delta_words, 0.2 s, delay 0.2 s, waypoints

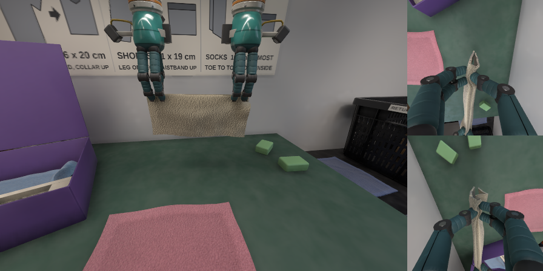R 83 46 347, 0 100 7, 1 7 -100, 1, tips 0 -4 144, 12 14 145, -12 14 145. L -109 44 352, 0 100 8, -3 -8 100, 3, tips 0 -1 142, 12 -21 145, -12 -20 146. Base. Head 0 24. Camera 269, 0 41 91, 100 0 0

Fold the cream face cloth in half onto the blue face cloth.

R down 1 tipaway 0 close 1t500520488i500484494m500484494 L down 1 tipaway 0 close 3t500485491i500512496m500516495 B498513526 E502500
